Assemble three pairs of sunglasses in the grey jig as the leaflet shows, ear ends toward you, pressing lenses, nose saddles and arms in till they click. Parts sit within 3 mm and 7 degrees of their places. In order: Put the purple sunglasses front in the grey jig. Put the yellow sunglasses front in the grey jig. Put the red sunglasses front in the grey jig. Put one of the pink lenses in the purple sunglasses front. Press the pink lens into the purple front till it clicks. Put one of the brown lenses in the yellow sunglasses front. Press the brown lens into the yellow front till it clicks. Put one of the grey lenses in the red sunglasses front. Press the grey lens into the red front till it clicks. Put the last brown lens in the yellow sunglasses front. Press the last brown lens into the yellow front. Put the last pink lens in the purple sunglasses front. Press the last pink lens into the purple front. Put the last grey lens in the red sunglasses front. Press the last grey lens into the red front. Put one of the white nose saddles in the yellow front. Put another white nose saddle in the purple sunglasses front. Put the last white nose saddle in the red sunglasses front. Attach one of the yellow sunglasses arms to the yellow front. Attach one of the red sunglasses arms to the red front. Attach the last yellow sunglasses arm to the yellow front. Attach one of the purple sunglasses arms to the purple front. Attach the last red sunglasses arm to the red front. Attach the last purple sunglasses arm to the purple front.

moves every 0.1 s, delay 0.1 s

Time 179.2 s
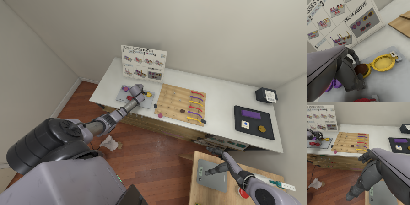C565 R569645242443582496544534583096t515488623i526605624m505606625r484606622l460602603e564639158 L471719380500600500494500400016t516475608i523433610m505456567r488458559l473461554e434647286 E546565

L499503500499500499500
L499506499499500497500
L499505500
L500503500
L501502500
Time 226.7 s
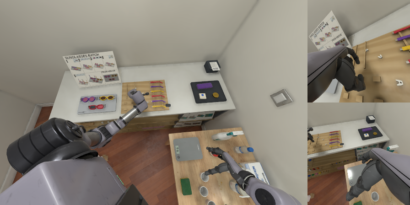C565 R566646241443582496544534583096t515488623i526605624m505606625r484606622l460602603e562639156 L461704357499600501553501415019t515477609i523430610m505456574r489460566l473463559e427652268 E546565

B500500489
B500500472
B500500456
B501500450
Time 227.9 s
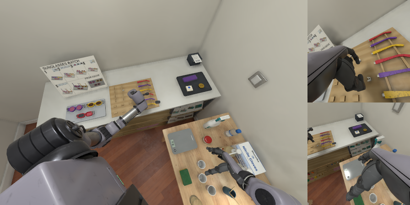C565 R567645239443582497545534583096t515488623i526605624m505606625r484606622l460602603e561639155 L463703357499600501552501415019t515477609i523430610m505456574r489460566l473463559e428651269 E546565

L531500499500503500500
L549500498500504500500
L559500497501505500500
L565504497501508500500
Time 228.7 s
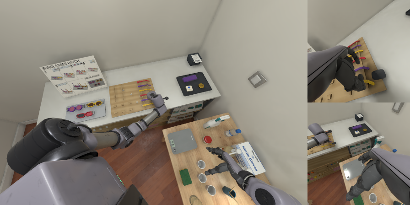C565 R567646239443582497545534583096t515488623i526605624m505606625r484606622l460602603e561639155 L503711355499600502536503407019t515477609i523430610m505456574r489460566l473463559e460650268 E546565

L518525499500504499500
L508513500
hold
L499501500
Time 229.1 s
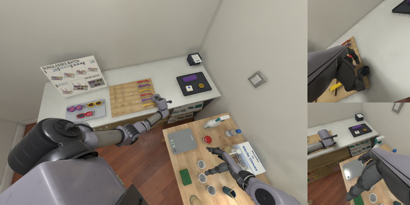C565 R567645239443582497545534583096t515488623i526605624m505606625r484606622l460602603e561639155 L510720355499600503532503405019t515477609i523430610m505456574r489460566l473463559e467647271 E546565

hold
hold
hold
hold
L499507501500499500500
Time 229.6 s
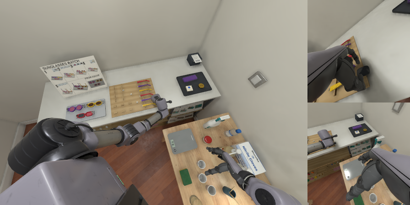C565 R567645239443582497545534583096t515488623i526605624m505606625r484606622l460602603e561639155 L510720355499600503532503405019t515477609i523430610m505456574r489460566l473463559e467647271 E546565

L499513501
L499513501500499500500
L499509500
L500505500
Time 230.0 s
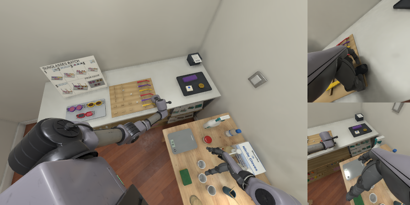C565 R567646239443582497545534583096t515488623i526605624m505606625r484606622l460602603e561639155 L509725355499600503533503406019t515477609i523430610m505456574r489460566l473463559e468646273 E546565

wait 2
Lt500498500i500502499
Lt500495500i499505499
hold
Li499505500
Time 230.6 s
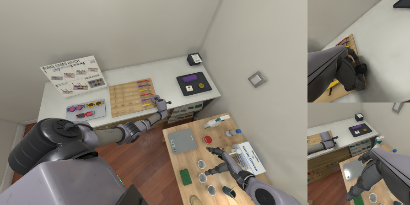C565 R567646239443582497545534583096t515488623i526605624m505606625r484606622l460602603e561639155 L509725355499600503533503406016t515475608i523432609m505456574r489460566l473463559e468646274 E546565

Lt500502500i500501500
Lt501500499i500503499m500500499r500500499
Lt501497499i500504498m500500497r500500497l500500498
Lt501495499i500505498
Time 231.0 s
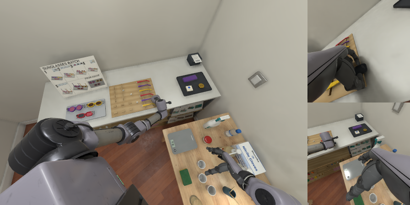C565 R567646239443582497545534583096t515488623i526605624m505606625r484606622l460602603e561639155 L509725355499600503533503406015t515475608i523434609m505456574r489460566l473463559e468646274 E546565

Lm500500497r500500497l500500497
Lt500493498i499507497m500500497r500500497
Lm500500497l500500498
Lm500500497r500500497l500500498
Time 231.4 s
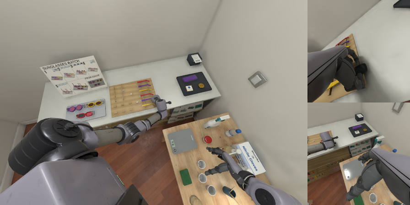C565 R567645239443582497545534583096t515488623i526605624m505606625r484606622l460602603e561639155 L509725355499600503533503406014t516474608i523434609m505456570r489460562l473462556e468646274 E546565

Lm500500497l500500498
L500499500m500500497r500499497l500499498
L500492500t501494499i500506498m500500497l500499498
L497483499t501495499m500500497r500499498l500499498
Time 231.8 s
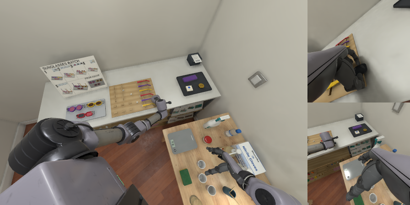C565 R567646239443582497545534583096t515488623i526605624m505606625r484606622l460602603e561639155 L509725355499600503533503406014t515474608i523435609m505456566r488459559l473462554e468646274 E546565

L485472495500502500500i500505498m500499498r500499498l500499498
L469467490500504500500r500499499
L453472485500505500500l500499499
L444482482499506500500r500499500
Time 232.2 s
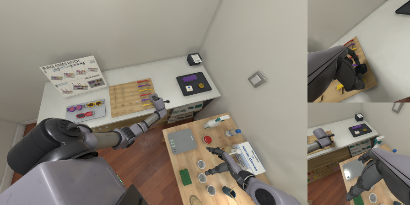C565 R567645239443582497545534583096t515488623i526605624m505606625r484606622l460602603e561639155 L503714353500600503531503405015t515475609i523435610m505456563r488458556l472461551e459650266 E546565

L440490480499505500500
L443497481499504500500
L455500485
L470500491500501501500r500500501l500500501
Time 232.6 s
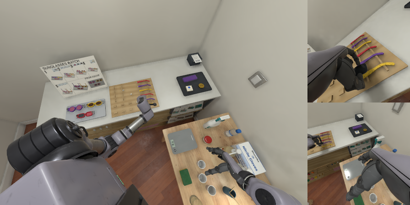C565 R567645239443582497545534583096t515488623i526605624m505606625r484606622l460602603e561639155 L478709345501600502523502403015t515475609i523435609m505455563r488457556l472460551e434653255 E546565

L485500496m500500501
L495500498
hold
hold
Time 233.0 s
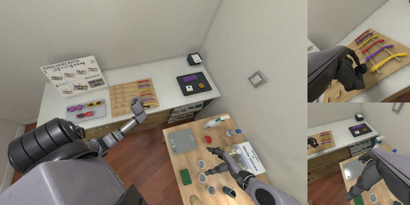C565 R567646239443582497545534583096t515488623i526605624m505606625r484606622l460602603e561639155 L470709343500600502522502403015t515475609i523435609m505455564r488457557l472460552e426652253 E546565

B500501501
B499507509
B496519525
B493532542
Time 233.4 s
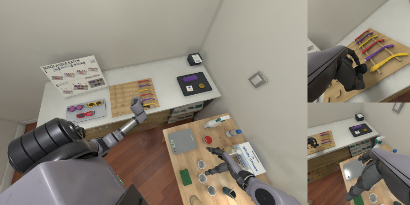C565 R567645240443582497545534583096t515488623i526605624m505606625r484606622l460602603e561639156 L470709342500600502523502403015t515475609i523435609m505455564r488457557l472460552e425652253 E545565

B490542555
B489547562
B488550567
B488547562
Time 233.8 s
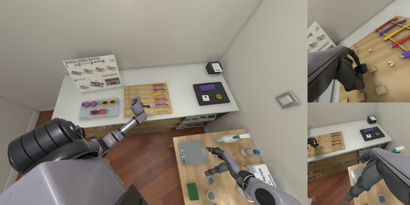C565 R565648241443582497545534583096t515488623i526605624m505606625r484606622l460602603e558641162 L468711344500600502523502403015t515475609i523435609m505455564r488457557l472460552e420655255 E545565

B490542555
B492533543
B496519526
hold
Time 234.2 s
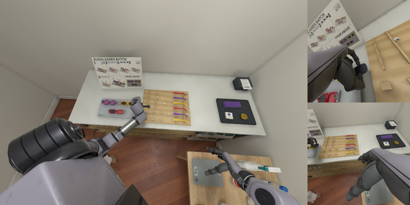C566 R565647241443582496543534583096t515488623i526605624m505606625r484606622l460602603e561640157 L466710342500600502524502403015t515475609i523435609m505455564r488457557l472460552e424653251 E546565

hold
hold
hold
L499500501
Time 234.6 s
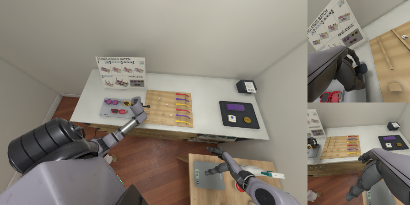C566 R569646235443582497544534583096t515488623i526605624m505606625r484606622l460602603e563640151 L471710337500600502523502403015t515475609i523435609m505455564r488457557l472460552e428653247 E546565

hold
hold
L488500497
L475500493500501500500
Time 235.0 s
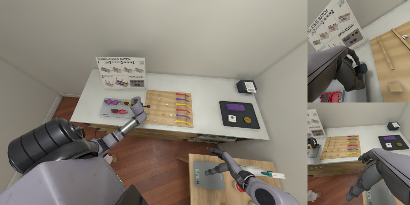C566 R569646235443582497544534583096t515488623i526605624m505606625r484606622l460602603e563640151 L471710337500600502523502403015t515475609i523435609m505455564r488457557l472460552e428653247 E546565

L461500488500502500500
L453500486499503500500t500495498i500504499
L448502484499504500500
L445505484499505500500
